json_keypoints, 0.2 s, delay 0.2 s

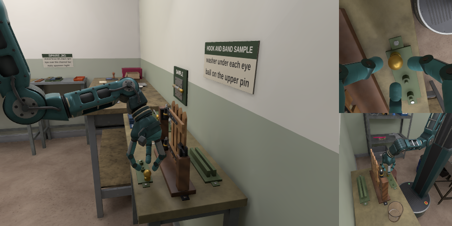R 444 -20 913, 0 1 -100, -59 81 0, 39, tips 0 -28 152, 24 14 153, -24 14 152. Camera 264 -640 1277, 36 89 -29, 93 -38 1
{"arm": {"points": [444.1, -20.8, 1033.0, 461.6, -44.0, 912.8, 426.5, 3.8, 913.1], "thumb": [0.0, -28.3, 152.2], "index": [24.0, 13.9, 152.6], "middle": [-24.2, 14.0, 152.2]}}

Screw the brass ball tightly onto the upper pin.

{"arm": {"points": [444.0, -20.9, 1024.4, 461.9, -44.4, 904.4, 426.5, 3.9, 904.5], "thumb": [0.0, -28.2, 152.2], "index": [24.3, 14.1, 152.7], "middle": [-24.3, 14.5, 152.3]}}
